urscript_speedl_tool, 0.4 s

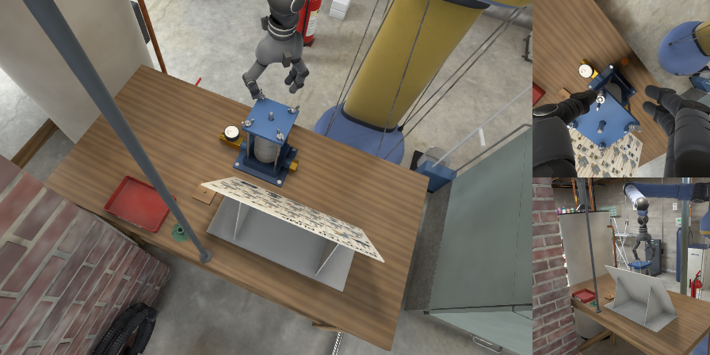R 58 645 557, -1 100 0, 93 1 37, 78, tips 0 -52 176, 15 48 178, -15 49 178. Base. Camera 900, 5 91 42, 100 -6 0

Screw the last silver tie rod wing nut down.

speedl(in_tool([0.016, 0.059, -0.002, 0.00, 0.00, 0.00]), a=5)
rq_move(128)
set_thumb([0.000, 0.000, 0.000])
set_index([0.000, 0.000, 0.000])
set_middle([0.000, 0.000, 0.000])
set_base([0.000, 0.000, 0.000])
